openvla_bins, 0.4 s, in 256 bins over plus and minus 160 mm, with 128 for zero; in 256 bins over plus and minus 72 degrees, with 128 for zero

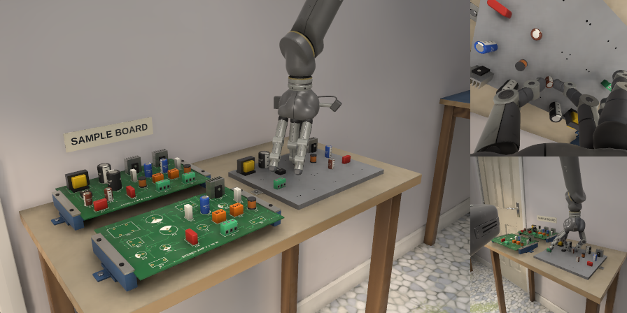R 163 -4 1082, 2 94 34, -37 33 -87, 11, tips 0 -17 176, 30 119 162, 0 17 177, -30 119 162. Base. Camera 404, -2 -94 -34

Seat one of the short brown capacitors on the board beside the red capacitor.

103 95 79 128 128 128 0 128 128 128 128 120 133 128 128 128 128 120 133 128 128 128
